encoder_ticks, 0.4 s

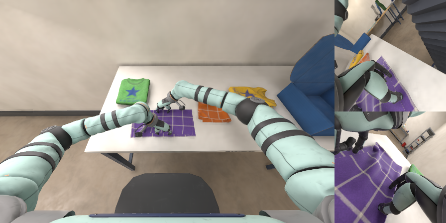R joints 71 26 -73 66 115 -57 -34, 518 25 12, 0 0 -100, 0 100 0, 28, tips 13 11 104, 12 67 105, 6 36 62. L joints 49 39 -60 107 89 -67 -8, 378 19 12, 0 0 -100, 4 100 0, 30, tips 12 -10 104, 13 -68 105, 5 -36 62. Torso joints 250. Base. Head 0 48. Camera 132 1 565, 58 0 -82, 0 -100 0
2861,2342,1219,2795,3361,1398,1656,28,13,11,104,12,67,105,6,36,62,2611,2492,1360,3265,3062,1285,1955,30,12,-10,104,13,-68,105,5,-36,62,250,0,0,2048,2048,2593

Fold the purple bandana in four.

2861,2339,1219,2788,3363,1395,1653,20,13,17,104,12,62,105,6,36,62,2610,2491,1359,3261,3062,1284,1953,11,12,-16,104,13,-63,105,5,-36,62,249,0,0,2048,2048,2593
